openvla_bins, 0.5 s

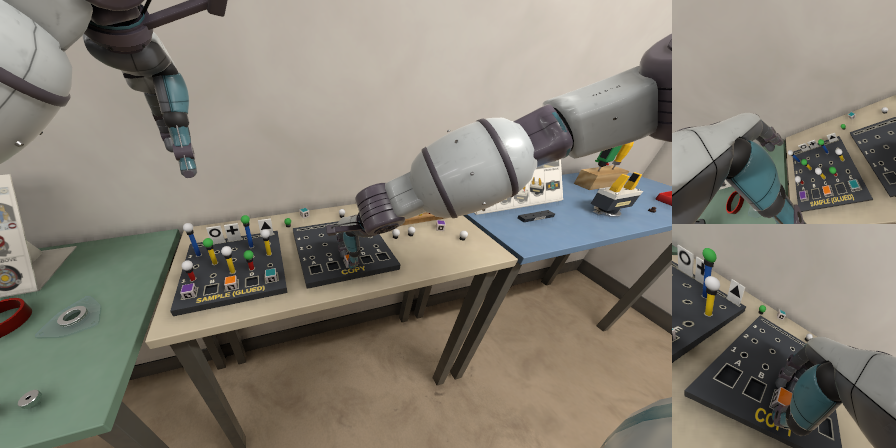R 39 92 735, -1 83 56, -21 -55 81, 28, tips 21 33 153, 34 81 155, 9 83 154. L -249 -117 427, 0 83 56, 50 48 -72, 119, tips 22 14 152, 30 -130 154, 6 -130 154. Base. Camera 1350, 0 -83 -56

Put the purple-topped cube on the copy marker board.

159 96 129 128 136 135 83 128 126 128 128 131 128 128 130 128 128 128 128 128 128 128 255 128 128 128 128 128 128 128 128 128 128 128 128
